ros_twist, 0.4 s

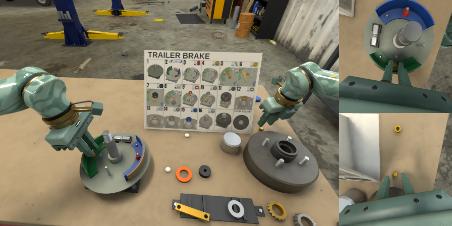R 521 -466 867, 16 0 -99, -1 -100 0, 31. L 494 150 911, -5 -18 -98, -96 29 -1, 15. Base. Head -12 42. Camera 182 -17 1298, 73 -15 -67, -21 -98 0

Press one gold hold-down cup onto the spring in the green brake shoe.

right_twist: {linear: {x: 0.000, y: 0.000, z: 0.000}, angular: {x: 0.00, y: 0.00, z: 0.00}}
right_gripper: {position: 0.031}
left_twist: {linear: {x: -0.002, y: -0.002, z: -0.039}, angular: {x: 0.00, y: 0.00, z: 0.00}}
left_gripper: {position: 0.006}
cmd_vel: {linear: {x: 0.000, y: 0.000}, angular: {z: 0.002}}
head: {pan: 0.00, tilt: 0.00}
